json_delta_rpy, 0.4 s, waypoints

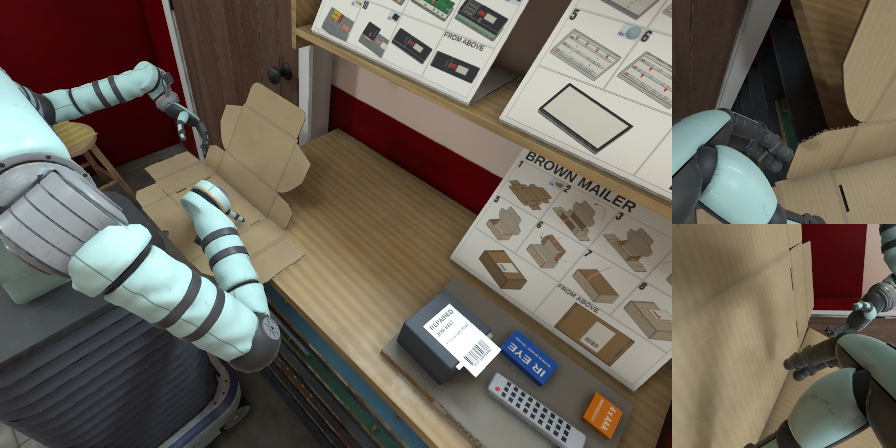R 361 -35 882, 62 2 -79, 2 100 4, 81, tips 17 -10 104, 18 89 104, 3 89 105. L 417 221 916, -39 -83 -40, -79 8 61, 50, tips 13 -8 104, 18 -70 106, 3 -71 106. Base. Camera 46 -661 1536, 52 45 -72, 71 -70 7

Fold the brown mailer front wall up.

{"right": {"position": {"x": 0.1, "y": 0.1, "z": 1.4}, "rotation": {"roll": -0.1, "pitch": 9.0, "yaw": -0.3}, "thumb": {"thumb_x": -4.7, "thumb_y": -0.2, "thumb_z": -0.5}, "index": {"index_x": -0.2, "index_y": 0.0, "index_z": 0.1}, "middle": {"middle_x": 0.1, "middle_y": -0.1, "middle_z": 0.3}}, "left": {"position": {"x": -33.6, "y": 0.5, "z": 3.5}, "rotation": {"roll": 2.6, "pitch": -24.1, "yaw": -9.0}, "thumb": {"thumb_x": 0.0, "thumb_y": 0.1, "thumb_z": 0.0}, "index": {"index_x": 0.2, "index_y": -0.6, "index_z": 0.0}, "middle": {"middle_x": 0.0, "middle_y": 0.0, "middle_z": -0.2}}, "base": {"forward": -0.1, "left": 0.0, "turn_left": 0.0}}
